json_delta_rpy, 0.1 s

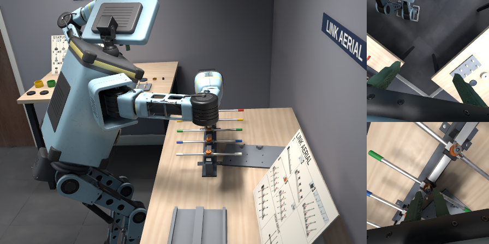R 464 -223 888, 0 0 -100, 96 28 0, 23. L 289 356 1136, 0 0 -100, 0 100 0, 110. Base. Camera -213 -1485 1628, 36 81 -46, 90 -43 -7

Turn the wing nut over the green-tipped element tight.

{"right": {"position": {"x": 8.4, "y": -1.3, "z": 0.6}, "grip": 0.00}}
